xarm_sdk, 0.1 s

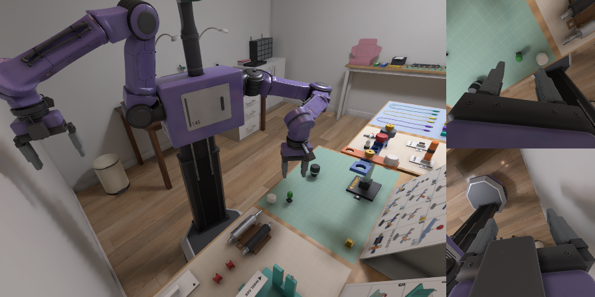R 204 -487 397, 0 0 -100, 0 -100 0, 94. L 422 180 172, 0 0 -100, -52 -86 0, 57. Base. Camera 850 -295 682, -77 36 -53, 48 87 -10
right.set_servo_cartesian([204.2, -487.1, 397.4, 180.0, 0.0, 0.0])
right.set_gripper_position(850)
left.set_servo_cartesian([421.7, 179.7, 171.6, -179.9, 0.2, -31.0])
left.set_gripper_position(516)
base.move(0.0, 0.0, 0.0)

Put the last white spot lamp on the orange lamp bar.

right.set_servo_cartesian([204.2, -487.0, 397.2, 180.0, 0.0, 0.0])
left.set_servo_cartesian([384.7, 139.6, 121.4, -180.3, -0.1, -30.5])
